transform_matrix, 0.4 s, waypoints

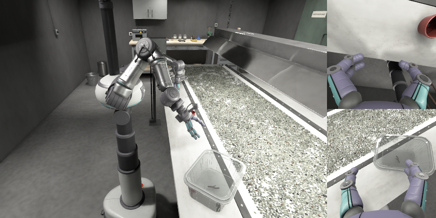R 348 -345 1097, 65 -35 -67, -47 -88 0, 80, tips 0 -47 96, 8 45 97, -8 44 96. L 332 205 1035, 0 0 -100, 9 -100 0, 55, tips 0 34 87, 8 -33 88, -8 -32 88. Camera 172 -917 1492, 6 88 -46, 100 -6 1
right matrix: 0.591 -0.471 0.655 0.348 -0.315 -0.882 -0.351 -0.345 0.743 0.001 -0.670 1.097; gripper: 0.080; thumb: 0.000 -0.047 0.096; index: 0.008 0.045 0.097; middle: -0.008 0.044 0.096
left matrix: 0.996 0.091 -0.002 0.332 0.091 -0.996 0.000 0.205 -0.002 0.000 -1.000 1.035; gripper: 0.055; thumb: 0.000 0.034 0.087; index: 0.008 -0.033 0.088; middle: -0.008 -0.032 0.088

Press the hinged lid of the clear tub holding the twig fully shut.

right matrix: 0.593 -0.471 0.653 0.337 -0.316 -0.882 -0.350 -0.339 0.741 0.001 -0.672 1.103; gripper: 0.083; thumb: 0.000 -0.050 0.097; index: 0.008 0.049 0.096; middle: -0.008 0.049 0.096
left matrix: 0.996 0.091 -0.002 0.332 0.091 -0.996 0.000 0.205 -0.002 -0.001 -1.000 1.035; thumb: 0.000 0.034 0.088
